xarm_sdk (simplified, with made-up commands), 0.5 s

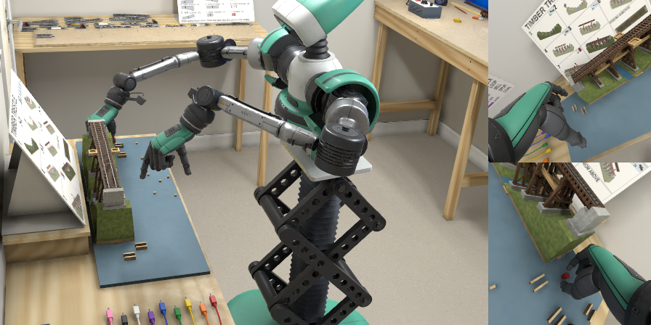R 607 -273 32, 0 1 -100, 85 52 0, 14, tips 15 27 124, 16 67 126, 6 44 74, -10 40 66, -21 39 60. L 505 232 203, 0 0 -100, -100 0 0, 67, tips 16 9 124, 15 -103 124, 6 -43 74, -10 -40 66, -22 -39 60. Base. Camera 777 1657 981, -28 -84 -46, -96 29 6
right.set_servo_cartesian([607.3, -273.2, 32.1, 180.0, -0.5, 121.2])
right.set_gripper_position(120)
right.move_thumb(14.9, 26.8, 124.4)
right.move_index(15.5, 67.1, 125.8)
right.move_middle(6.5, 43.7, 73.7)
right.move_ring(-9.9, 40.4, 66.0)
right.move_little(-21.3, 39.2, 59.5)
left.set_servo_cartesian([504.6, 231.6, 202.5, -180.0, 0.0, -90.0])
left.set_gripper_position(595)
left.move_thumb(15.6, 8.9, 124.0)
left.move_index(14.8, -103.0, 124.3)
left.move_middle(6.1, -43.4, 74.3)
left.move_ring(-9.9, -40.0, 66.2)
left.move_little(-21.6, -39.0, 59.5)
base.move(0.0, 0.0, 0.0)

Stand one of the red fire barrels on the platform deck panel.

right.set_servo_cartesian([607.4, -273.1, 29.8, 180.0, -0.4, 121.3])
right.set_gripper_position(49)
right.move_thumb(14.9, 31.8, 124.4)
right.move_index(15.5, 61.1, 125.8)
right.move_middle(6.4, 43.8, 73.2)
right.move_ring(-10.0, 40.4, 66.1)
right.move_little(-21.0, 39.3, 59.7)
left.set_servo_cartesian([504.6, 231.7, 202.5, -180.0, 0.0, -90.0])
left.set_gripper_position(594)
left.move_thumb(15.5, 8.9, 124.5)
left.move_index(14.8, -103.3, 125.1)
left.move_middle(6.1, -43.5, 73.7)
left.move_ring(-9.9, -39.9, 66.2)
left.move_little(-21.5, -39.0, 59.4)
base.move(0.0, -0.1, 0.0)
